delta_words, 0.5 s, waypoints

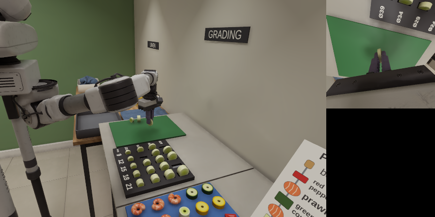R -55 408 881, 0 100 0, -67 0 -74, 7. Base. Camera 492, 1 36 93, 100 -3 0

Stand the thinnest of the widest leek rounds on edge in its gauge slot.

R right 49 up 3 near 85 ccw 45 close 2 B500500500
